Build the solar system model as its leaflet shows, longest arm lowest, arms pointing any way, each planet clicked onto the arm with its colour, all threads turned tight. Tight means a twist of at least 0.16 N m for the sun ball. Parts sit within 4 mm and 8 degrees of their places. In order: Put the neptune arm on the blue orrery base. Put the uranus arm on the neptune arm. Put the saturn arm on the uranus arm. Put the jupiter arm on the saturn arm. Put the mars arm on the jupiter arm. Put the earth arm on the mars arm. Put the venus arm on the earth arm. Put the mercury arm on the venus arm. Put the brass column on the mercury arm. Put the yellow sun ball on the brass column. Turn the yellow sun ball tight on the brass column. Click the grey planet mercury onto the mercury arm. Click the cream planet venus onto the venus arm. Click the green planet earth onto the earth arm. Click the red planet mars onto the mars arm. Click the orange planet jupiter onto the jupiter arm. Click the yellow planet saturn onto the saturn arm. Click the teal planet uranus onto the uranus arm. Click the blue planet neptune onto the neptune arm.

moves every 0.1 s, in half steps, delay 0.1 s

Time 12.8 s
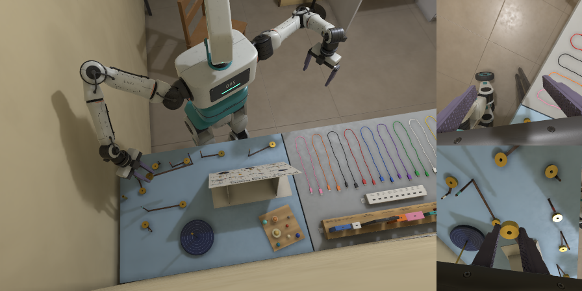C566 R405788337536592487533500595035e377682408 L611774462500600500568500426128e593739527

R551422434500506498500e495508477
R563446417500504498500e484524450
R568466410498504498500e498516423
R570480406498506498500
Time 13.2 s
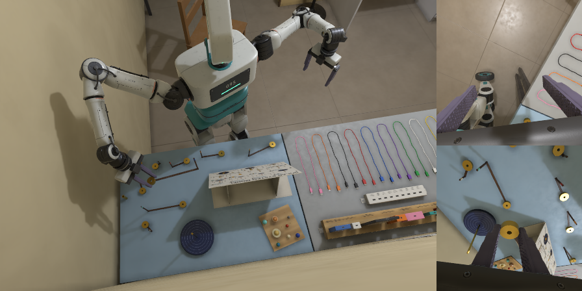C566 R417773322536592487536499593035e377683396 L610774462500600500568500426128e593739527

R572484404
R572484404498504500500
R572484404496506500500e538508408
R572486404496506498500e547506413
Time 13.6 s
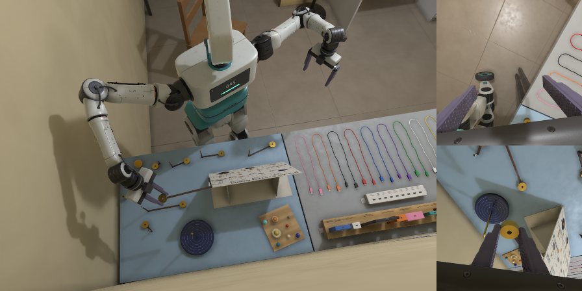C566 R432769301535593486539499592035e383686375 L611774462500600500568500426128e593739527

R570490406496504498500e555508414
R565514411498504500500
R558544423498506500500
R536580450496506498500
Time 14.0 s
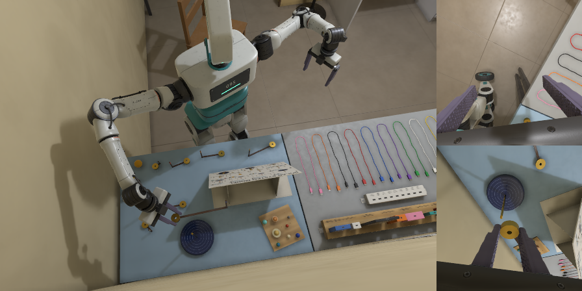C566 R448771281534593485542499591035e396689355 L611774462500600500568500426128e593739527

R513600477496506498500
R501592492
R498570498498502500500
R498538502
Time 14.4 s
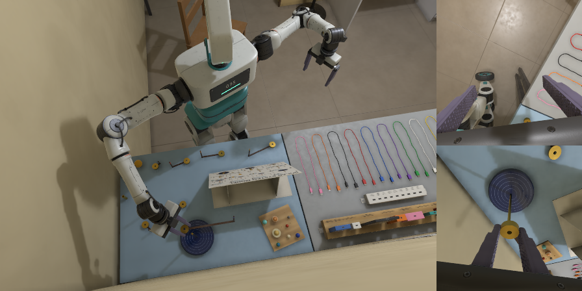C566 R451790276535592483546499589035e398696349 L610774462500600500568500426128e593739527

hold
hold
hold
R515504490
